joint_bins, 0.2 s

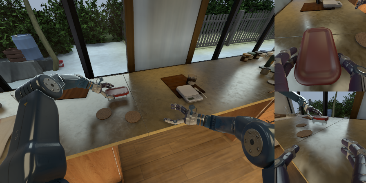R joints 110 -10 65 93 -74 -46, 654 88 58, 7 97 -23, 100 -7 1, 104, tips 0 -61 145, 12 60 147, -12 60 147. L joints 124 52 54 33 -63 -24, 649 512 67, 58 -57 -58, -75 -66 -9, 93, tips 0 49 147, 12 -64 145, -12 -59 146. Torso joints 691. Camera 156 41 568, 70 38 -60, 47 -88 -1

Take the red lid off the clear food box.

128 128 128 128 128 128 209 128 128 128 128 128 128 128 128 128 128 128 128 128 128 128 152 128 125 128 128 133 129 128 128 128 128
